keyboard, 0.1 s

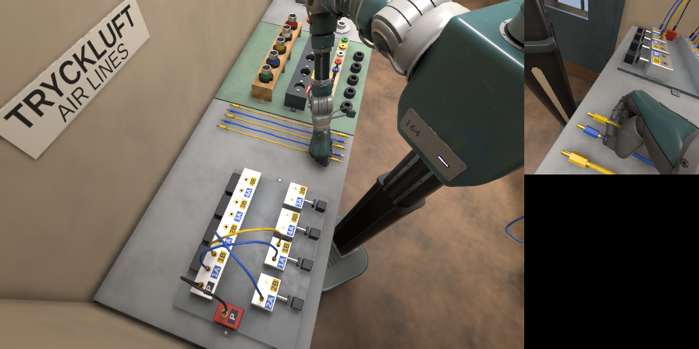R 273 825 519, 40 92 -5, -32 9 -94, 0, tips 18 35 107, 19 58 107, 6 43 74, -10 40 66, -21 39 60. Base. Camera 821, 1 88 48, 100 -2 0

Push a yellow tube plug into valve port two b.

> x1 index 0 -1 0
